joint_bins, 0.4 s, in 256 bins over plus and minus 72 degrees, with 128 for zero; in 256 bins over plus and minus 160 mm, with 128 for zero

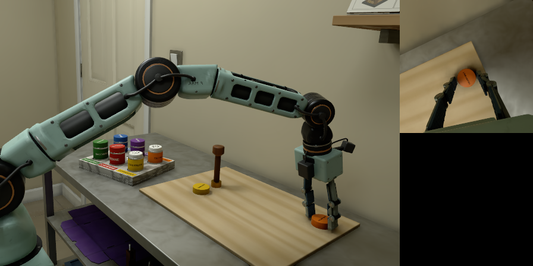R joints 15 54 -24 52 27 64 -28, 690 -291 38, 25 -4 -97, -15 -99 0, 58. Torso joints 236. Base. Camera -78 -723 450, 62 74 -25, 77 -63 5

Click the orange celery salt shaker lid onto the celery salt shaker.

128 128 128 128 128 128 128 62 128 128 128 128
